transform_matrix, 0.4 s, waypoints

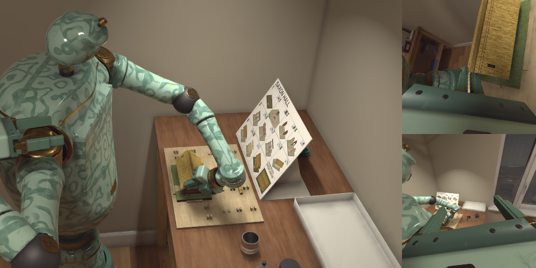R 108 -296 624, 84 53 -8, 53 -82 20, 110. L 349 219 75, -72 32 -61, 68 19 -71, 6. Base. Camera 500 -1187 1276, -7 82 -57, 99 11 5
right matrix: -0.046 0.534 0.845 0.108 0.214 -0.821 0.530 -0.296 0.976 0.205 -0.077 0.624; gripper: 0.110
left matrix: 0.115 0.679 -0.725 0.349 0.927 0.188 0.324 0.219 0.356 -0.710 -0.608 0.075; gripper: 0.006
base: 0.000 0.000 0.000

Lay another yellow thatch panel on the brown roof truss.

right matrix: -0.046 0.534 0.844 0.108 0.214 -0.820 0.530 -0.295 0.976 0.205 -0.077 0.624
left matrix: 0.115 0.679 -0.725 0.350 0.927 0.188 0.324 0.219 0.357 -0.709 -0.608 0.075; gripper: 0.021
